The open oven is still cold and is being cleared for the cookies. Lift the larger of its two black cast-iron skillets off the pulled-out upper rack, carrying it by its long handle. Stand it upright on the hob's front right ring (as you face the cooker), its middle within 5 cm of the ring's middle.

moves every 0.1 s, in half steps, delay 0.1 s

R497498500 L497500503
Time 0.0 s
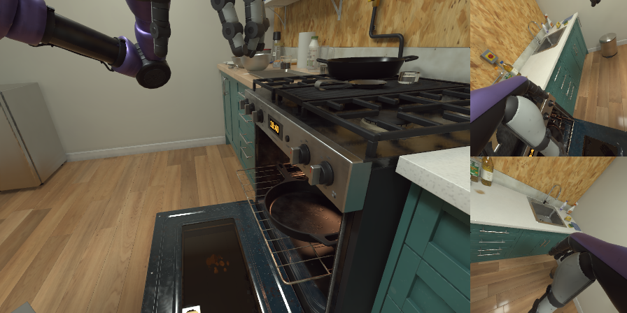C525 R466478234500600500583500444168t526482716i537682718m507683719r478684713l451681680e352412165 L483502374500600500417500556168t526518716i537318718m507317719r478316713l451319680e425515471

Lt512493502i501494498m500498500
Lt564454501i503474488m500484498r499493498l499499499
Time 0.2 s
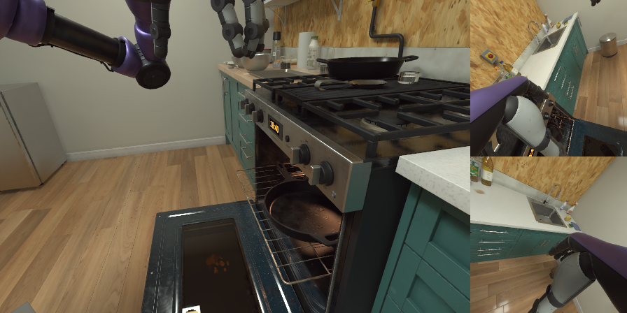C525 R466478234500600500583500444168t526482716i537682718m507683719r478684713l451681680e352412165 L483502374500600500417500556168t527518716i537318718m507317719r478316713l451319680e424516471

Lt601402477i507449470m500460492r498479493l495492495
Lt588359441i508442458m500440479r494449474l489482488
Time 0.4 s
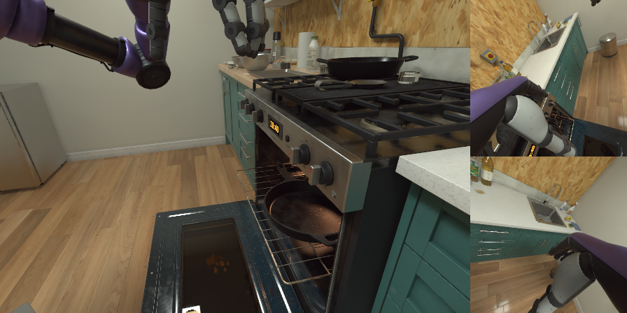C525 R466478234500600500583500444168t526482716i537682718m507683719r478684713l451681680e352412165 L483502374500600500417500556163t568495720i539304713m507307719r478312712l451321681e424515471

Lt518350418i506460467m501437465r493449471l482468473
Lt469393435i503482482m501464476r494458469l484472474
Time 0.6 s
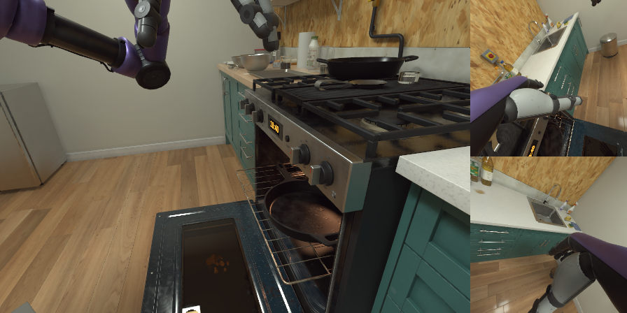C525 R466478234500600500583500444168t526482716i537682718m507683719r478684713l451681680e352412165 L483502374500600500417500555109t638399680i544264686m507264705r474278697l444309674e424516471

R497498503 Lt467450471i502491490m501482484r497484486l490482481
Lt483488495i501495494m500496496l495490488
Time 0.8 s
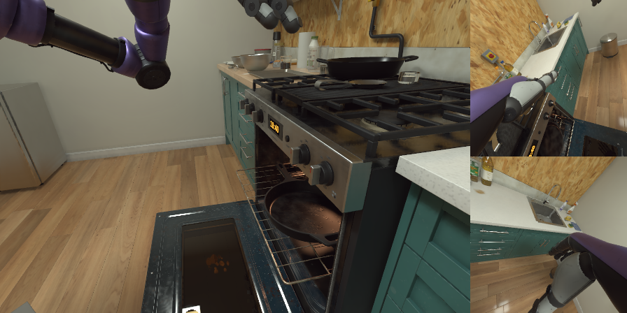C525 R466478234500600500583500444168t526482716i537682718m507683719r478684713l451681680e352412165 L483502374500600500417500555049t605324633i545257680m508239686r470252676l432290655e424516471

Lt497498500i499528514m500517512r500509507l499498497
Lt504504502i496571518m500562526r503541522l502513510
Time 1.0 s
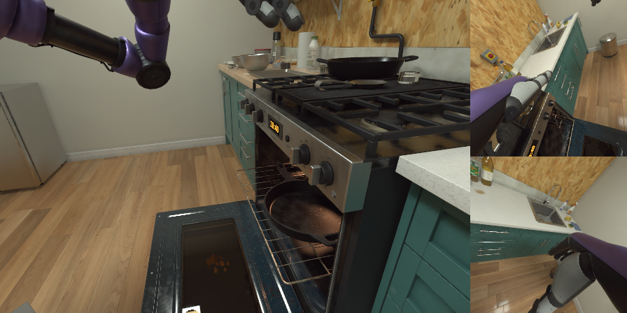C525 R466478234500600500583500444168t526482716i537682718m507683719r478684713l451681680e352412165 L483502374500600500417500556046t604323634i545261684m508240687r470254678l431288653e425515471

Lt507506503i495592504m500589515r505576519l508551521
Lt508508505i497569487m501584495r506586501l511579510
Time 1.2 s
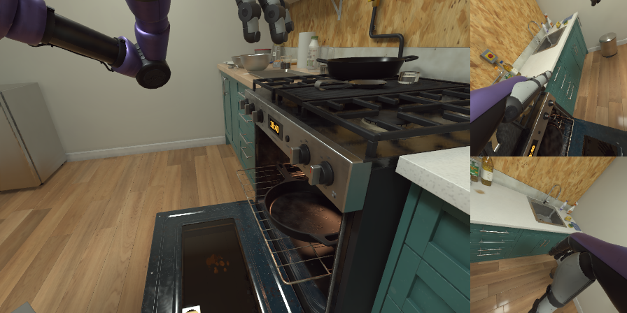C525 R466478234500600500583500444168t526482716i537682718m507683719r478684713l451681680e352412165 L483502374500600501417499556000t607326635i542327697m508298709r473295698l434307668e425515471

Lm501550489r504563488l510571492
Lt503502502m500522495r502533489l505540486
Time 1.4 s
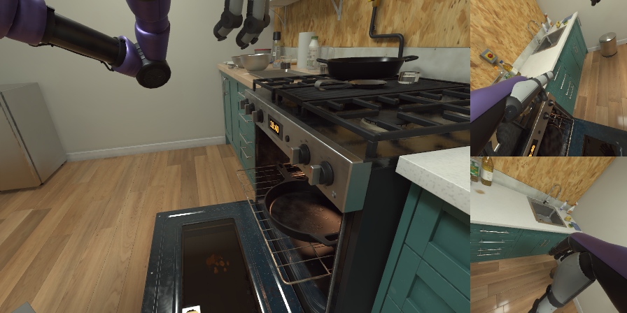C525 R466478234500600500583500444168t526482716i537682718m507683719r478684713l451681680e352412165 L483502374500600501417499556000t610330638i541355686m508337699r476341693l441356672e425515471

Lt503502501m500510497r501514496
Lt502503501i499505498m500510495r500510497l502507497
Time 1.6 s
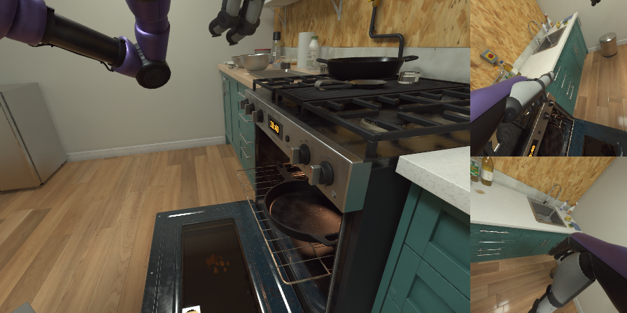C525 R466478234500600500583500444168t526482716i537682718m507683719r478684713l451681680e352412165 L483502374500600500417500555000t613331639i541359684m508350697r477361686l443379660e425515471

L497500509499500499500i499523487m500528484r501526486l504519488e497486509
L497506520497498497500e479492519
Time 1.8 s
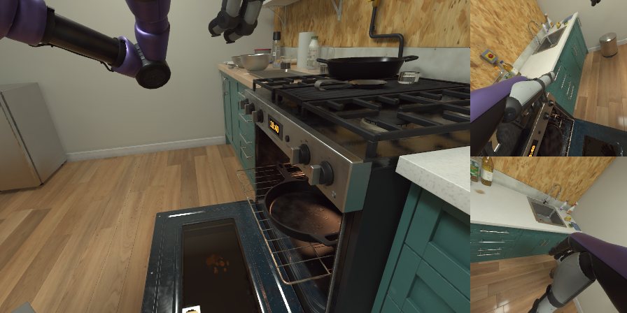C525 R466478234500600500583500444168t526482716i537682718m507683719r478684713l451681680e352412165 L483502374500600500417500556000t612332640i540362683m509355693r477365684l445382659e425515471

L495516542497498494500i499521486m500523485r501522485l502517487e461526512
L495528565496496490500i499513489m500514488r501513489l501510490e445568494
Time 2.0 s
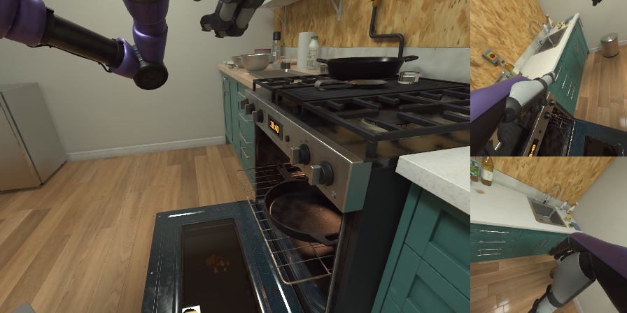C525 R466478234500600500583500444168t526482716i537682718m507683719r478684713l451681680e352412165 L483503378502600499416502555000t613333640i540382670m508378680r478387671l448398648e419520472

L495536579493494490500t499499500i500504497m500504497r500504497l500503497
L495544585494494492500t496498499i500503497m500504497r500503497l500502497
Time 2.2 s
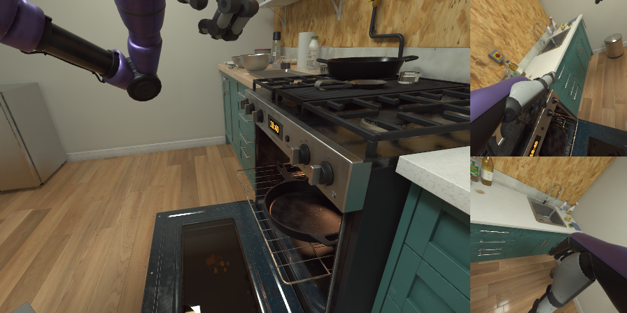C525 R466479234499600500583500444168t526482716i537682718m507683719r478684713l451681680e352412165 L483507386508600495415509553000t613333640i539389664m508386674r479394665l448404642e410533469

L497546586497494492500t494497499i500503497m500504496r500503497l500502497
L494552586498492490500t494497499i500504496m500504496r500504496l500503497
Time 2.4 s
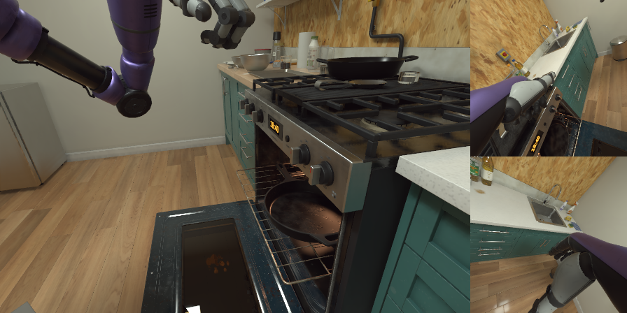C525 R466478234499600500583500444168t526482716i537682718m507683719r478684713l451681680e352412165 L483511393511599492415513551000t610331639i539389665m508385674r478394665l448403642e405539466

L491556586498490490500t492497498i500503497m500504496r500503496l500502497
L491560584498490490500t493497498i500502497m500503497r500502497l500502498
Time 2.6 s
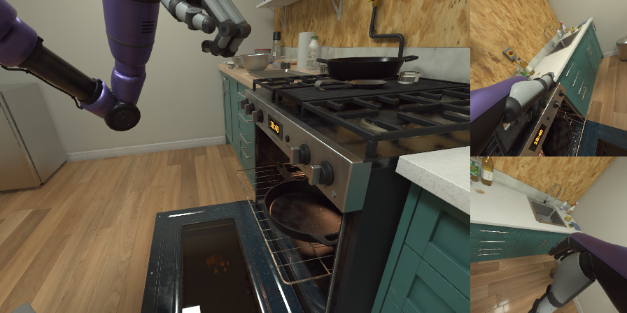C525 R466478234499600500583500444168t526482716i537682718m507683719r478684713l451681680e352412166 L483517402516598490414519548000t607330639i539392662m508389671r478397662l448406640e394550462

L491564581500490492500t493497498i500502498l500501498
L488570578500490492500t511505502i500502498m500502497r500502497l500503498
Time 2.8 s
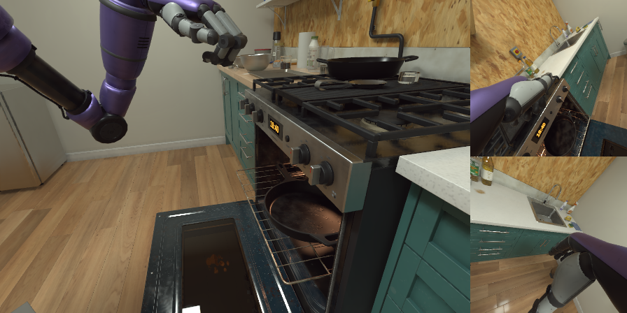C525 R466478234499600500583500444168t526482716i537682718m507683719r478684713l451681680e352412165 L483523411521597489414524545000t601327637i539393660m508391669r478398660l448407638e382559456

L488576575498488490500r500502498l500502498
L485582572497486489500i500501499
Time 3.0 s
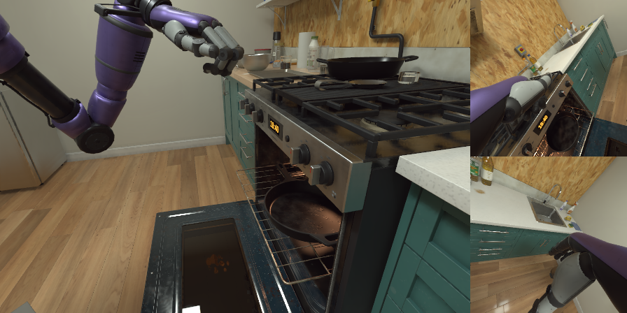C525 R466478234499600500583500444168t526482716i537682718m507683719r478684713l451681680e352412166 L482532420527595487413530540000t609331639i539394659m508392667r478399658l448408637e366569446

L484586568497486489500
L482590561498486487500e418544406
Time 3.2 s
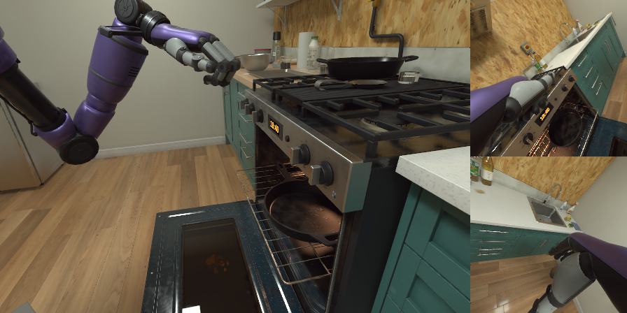C525 R466478234499600500583500444168t526482716i537682718m507683719r478684713l451681680e352412166 L481539426531594487413534537000t612332639i539395658m508392666r478400658l448409636e360572441

L481594557498486487500e427540398
L478600551497484489500e432536392
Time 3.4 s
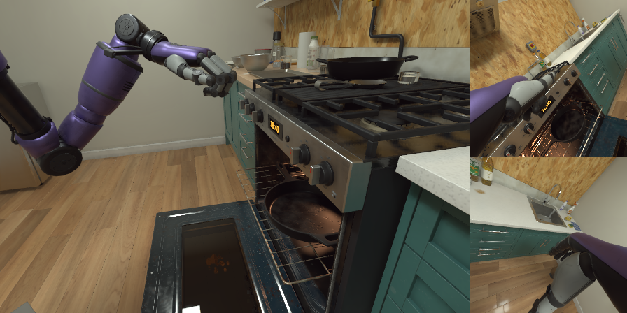C525 R466478234500600500583500444168t526482716i537682718m507683719r478684713l451681680e352412166 L479551434538592487414540531000t612333639i539395658m508392666r478400658l448409636e345578425

L477602547497484489500e439528390
L476606541498484490500e445522388
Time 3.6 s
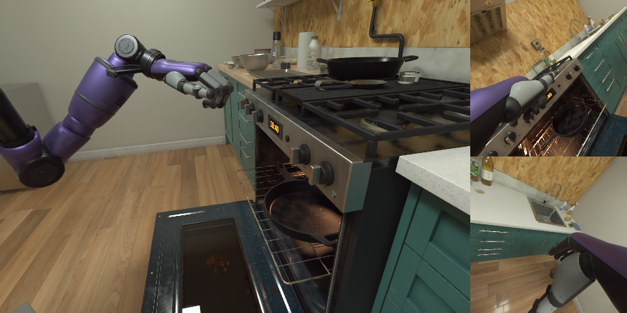C525 R466478234500600500583500444168t526482716i537682718m507683719r478684713l451681680e352412166 L478559438541590487414543526000t612333639i539395658m508392666r478400658l448409636e341580420

L476606536498484490500e428506410
L479608530498482490500e400486447
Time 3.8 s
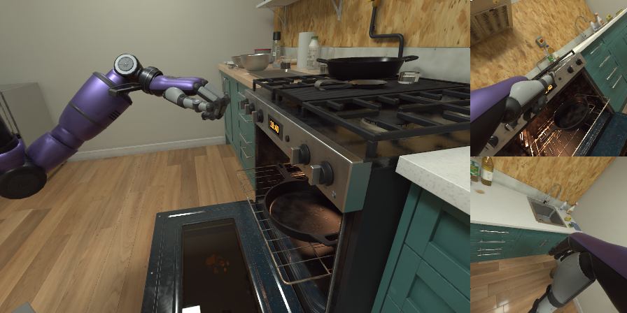C525 R466478234500600500583500444168t526482716i537682718m507683719r478684713l451681680e352412166 L475572443547587488415549520000t612333639i539395658m508392666r478400658l448409636e329582404

L481608531498482490500e389472476
L489608531498482487500e404468490
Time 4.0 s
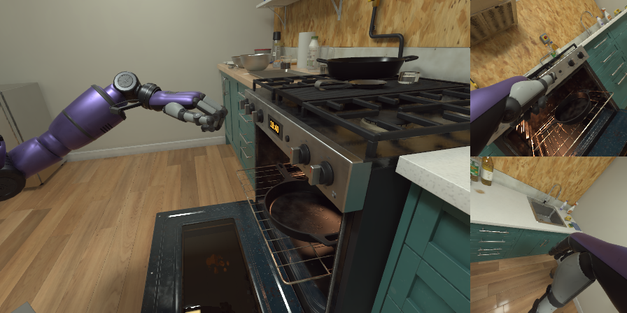C525 R466479234500600500583500444168t526482716i537682718m507683719r478684713l451681680e352412166 L474584447550586490415551514000t613333639i539395658m508392666r478400658l448409636e316579403

L502608533497482486500e426470501
L519604532497482486500e454476519
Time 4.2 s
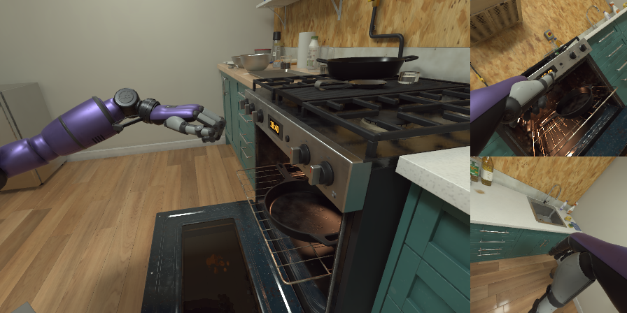C525 R466478234500600500583500444168t526482716i537682718m507683719r478684713l451681680e352412165 L474592450554584492416554510000t613333639i539395658m508392666r478400658l448409636e311576403

L537596534497484486500e481482537
L556584532498484487500e509488556
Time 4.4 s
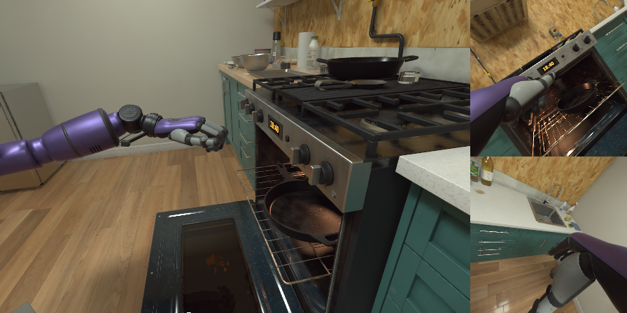C525 R466478234500600500583500444168t526482716i537682718m507683719r478684713l451681680e352412165 L479605454559580494419559502000t613333639i539395658m508392666r478400658l448409636e304572408

L571572530501486490500e531492572
L585556527501488493500e559506560
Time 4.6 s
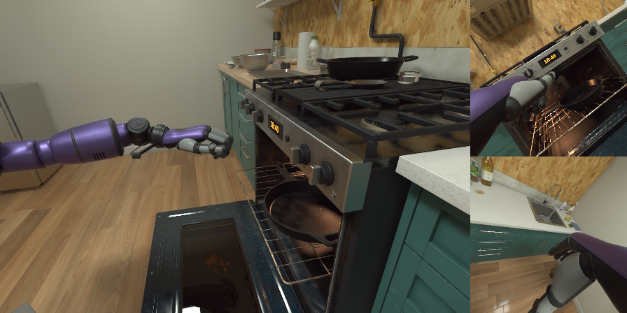C525 R466478234500600500583500444168t526482716i537682718m507683719r478684713l451681680e352412165 L487613458562578496422562498000t613333639i539395658m508392666r478400658l448409636e306571416

L592544526500490494500e585524530
R497498500 L595530520501492496500e596532510
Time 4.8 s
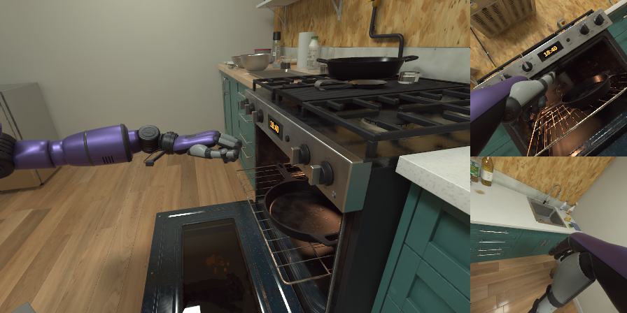C525 R466478234500600500583500444168t526482716i537682718m507683719r478684713l451681680e352412165 L497617461564577497423564495000t613333639i539395658m508392666r478400658l448409636e314573420

L592522517503492497500e593530507
L574514513503492497500
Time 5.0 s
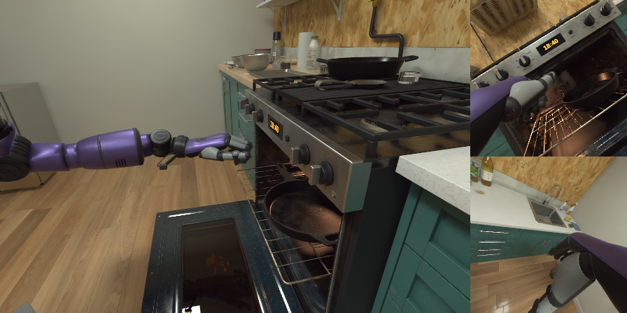C525 R466478234500600500583500444168t526482716i537682718m507683719r478684713l451681680e352412165 L504620463565576497424564494000t613333639i539395658m508392666r478400658l448409636e319574421

L548508508503494497500
L524502504
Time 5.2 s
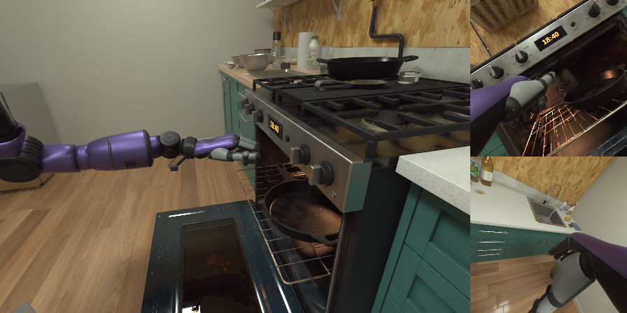C525 R466479234500600500583500444168t526482716i537682718m507683719r478684713l451681680e352412165 L512621464565576499424565492000t613333639i539395658m508392666r478400658l448409636e327576422

hold
hold
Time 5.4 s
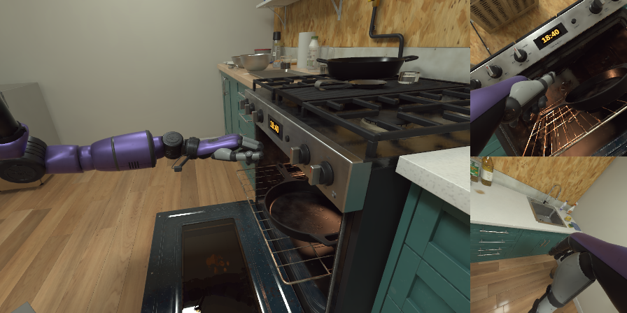C525 R466478234500600500583500444168t526482716i537682718m507683719r478684713l451681680e352412165 L514621465565576500424565492000t613333639i539395658m508392666r478400658l448409636e330577422

hold
R497498503 L503500500
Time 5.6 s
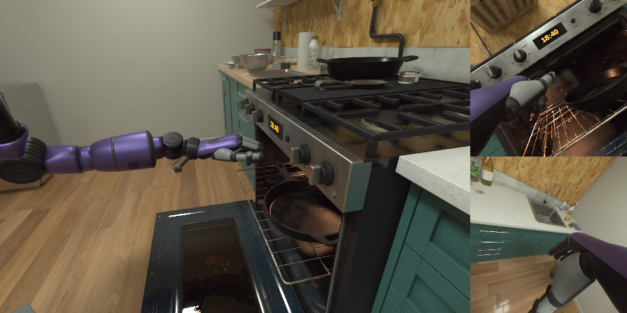C525 R466478234500600500583500444168t526482716i537682718m507683719r478684713l451681680e352412165 L514621465565576500425565492000t613333639i539395658m508392666r478400658l448409636e329577422

L511502500
L525502503499500501500
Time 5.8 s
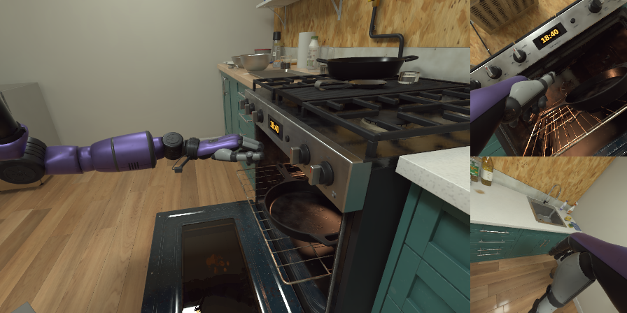C525 R466478234500600500583500444168t526482716i537682718m507683719r478684713l451681680e352412165 L515621464566575500425566492000t613333639i539395658m508392666r478400658l448409636e330577421

L551504502499502504500
L574502502500502506500
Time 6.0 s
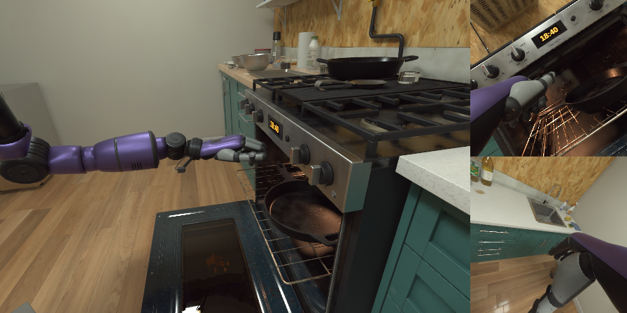C525 R466478234500600500583500444168t526482716i537682718m507683719r478684713l451681680e352412165 L520622465565576499424565492000t613333639i539395658m508392666r478400658l448409636e335577424

L588504502500502506500
L592504503501502507500
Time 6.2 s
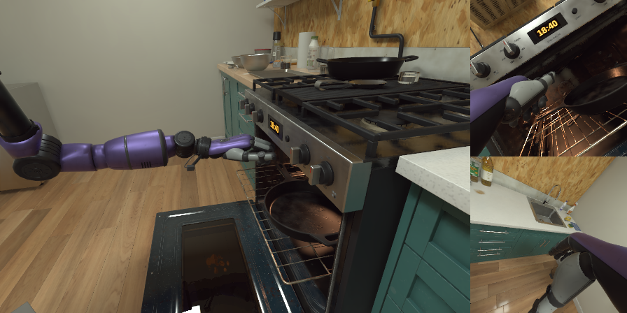C525 R466478234500600500583500444168t526482716i537682718m507683719r478684713l451681680e352412165 L529623464563578498422563492000t613333639i539395658m508392666r478400658l448409636e344577428

L593504505501502507500e613506504
L593502502500500506500
